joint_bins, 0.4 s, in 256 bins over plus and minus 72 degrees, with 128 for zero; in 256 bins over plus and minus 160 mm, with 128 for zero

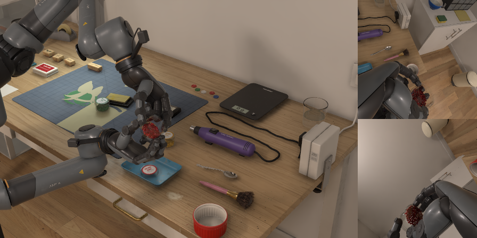R joints 49 -12 -61 61 -70 -62 -95, 581 241 1068, 58 25 78, 81 -4 -59, 42, tips 14 16 124, 26 75 125, 6 73 125, -14 43 56. L joints -22 126 33 124 98 -50 155, 581 250 1090, 55 -64 -54, -22 -74 64, 26, tips 17 -18 123, 26 -78 125, 6 -44 74, -13 -40 66. Torso joints 578. Camera 1287 -421 1710, -58 62 -53, 75 66 -3

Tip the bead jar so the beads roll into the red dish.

128 128 128 128 128 128 128 71 128 128 128 128 128 128 128 128 128 128 128 128 128 128 128 128 128 128 128 25 130 116 125 127 139 124 128 128 125 128 128 126 128
